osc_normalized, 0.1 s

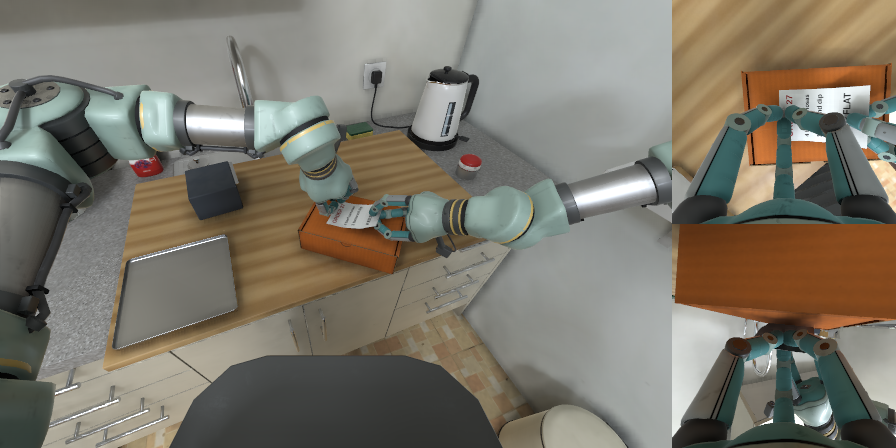R 502 -88 123, 51 70 -50, -63 70 33, 0, tips 0 -8 146, 6 3 146, -8 4 147. L 540 0 133, 42 -17 -89, 9 -97 23, 4, tips 0 10 146, 8 -5 147, -9 -5 146. Base. Head 0 47. Camera 106 -2 525, 68 0 -73, 0 -100 0

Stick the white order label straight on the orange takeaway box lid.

[0.000, 0.000, 0.000, 0.000, 0.000, 0.000, 1.00, 0.000, 0.000, 0.000, 0.000, 0.000, 0.000, 0.000, 0.000, 0.000, 0.006, -0.018, -0.037, 0.000, 0.000, 0.000, 0.94, 0.000, 0.000, 0.000, 0.000, 0.000, 0.000, 0.000, 0.000, 0.000, 0.000, 0.000, 0.000, 0.000, 0.000]
